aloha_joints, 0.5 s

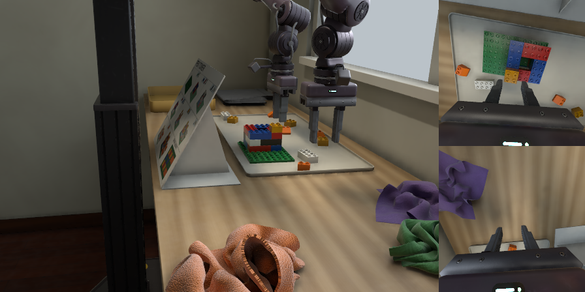R joints 59 73 -94 107 -60 -18 31, 355 -348 136, 0 0 -100, -100 3 0, 40. L joints 66 6 -106 86 -69 -22 -8, 350 -36 113, 0 -1 -100, -5 100 -1, 40. Torso joints 868. Base. Camera -34 -1217 394, 16 94 -29, 99 -17 1
[1.156, 0.113, -1.852, 1.504, -1.204, -0.392, -0.141, 0.37, 1.027, 1.275, -1.635, 1.861, -1.043, -0.309, 0.538, 0.37, 0.868, 0.000, 0.000, 0.000]

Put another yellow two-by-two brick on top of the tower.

[1.088, 0.115, -1.710, 1.146, -1.183, -0.357, 0.204, 0.41, 1.026, 1.276, -1.635, 1.861, -1.041, -0.309, 0.537, 0.37, 0.868, 0.000, 0.000, 0.000]
